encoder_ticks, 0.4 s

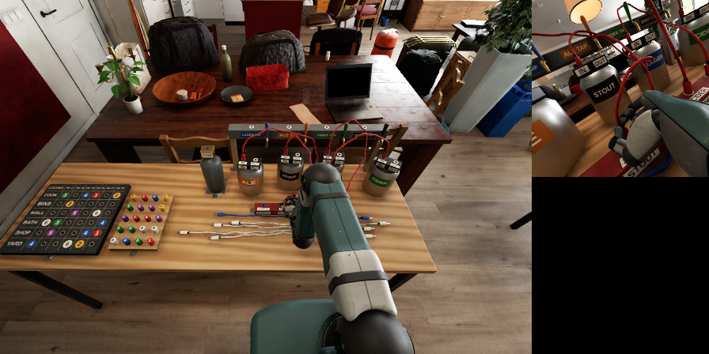R joints -4 83 100 -75 76, 640 81 64, 67 64 -38, 69 -73 0, 0, tips 19 37 105, 20 53 106, 6 45 63. Torso joints 801. Base. Camera 16 172 949, 65 -1 -76, -1 -100 0
1998,2996,3181,1194,2917,0,19,37,105,20,53,106,6,45,63,801,0,0,2048

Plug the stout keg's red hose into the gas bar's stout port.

2001,2964,3252,1149,2883,46,16,3,124,15,92,125,6,44,72,801,0,0,2048
